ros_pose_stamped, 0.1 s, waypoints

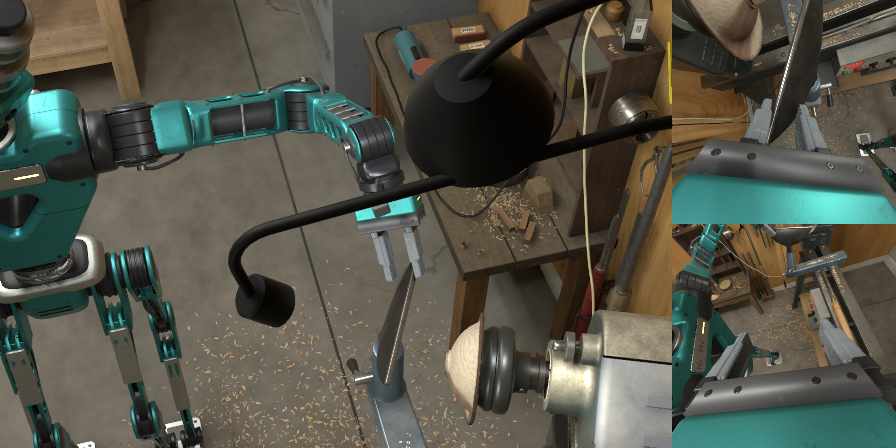R 344 -87 1314, 3 79 -61, 100 -6 -4, 94. L 369 590 1115, 58 10 -81, -33 -88 -34, 35. Camera 1223 304 2279, -63 14 -76, 24 97 -3
right_pose: {position: {x: 0.3441, y: -0.0872, z: 1.3144}, orientation: {x: -0.662, y: -0.608, z: -0.308, w: 0.313}}
right_gripper: {position: 0.0940}
left_pose: {position: {x: 0.3695, y: 0.5904, z: 1.1146}, orientation: {x: -0.927, y: 0.215, z: -0.283, w: 0.119}}
left_gripper: {position: 0.0350}

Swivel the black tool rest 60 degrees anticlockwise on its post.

right_pose: {position: {x: 0.3433, y: -0.0880, z: 1.3146}, orientation: {x: -0.661, y: -0.608, z: -0.308, w: 0.313}}
left_pose: {position: {x: 0.3628, y: 0.5763, z: 1.1145}, orientation: {x: -0.942, y: 0.145, z: -0.270, w: 0.134}}
left_gripper: {position: 0.0329}
